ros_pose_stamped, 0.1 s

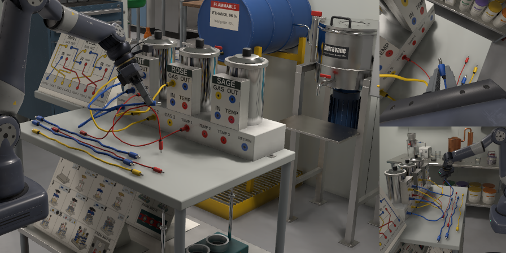R 534 -93 172, 21 -52 -83, -74 -64 21, 15. Base. Camera -716 -1407 703, 70 64 -32, 68 -73 2
pose: {position: {x: 0.5337, y: -0.0934, z: 0.1719}, orientation: {x: 0.882, y: -0.368, z: 0.207, w: 0.207}}
gripper: {position: 0.0154}
base: {forward: 0.0000, left: 0.0000, turn_left: 0.000}

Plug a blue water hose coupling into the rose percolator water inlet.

pose: {position: {x: 0.5434, y: -0.0764, z: 0.1876}, orientation: {x: 0.905, y: -0.296, z: 0.213, w: 0.216}}
gripper: {position: 0.0000}
base: {forward: 0.0001, left: 0.0000, turn_left: 0.000}
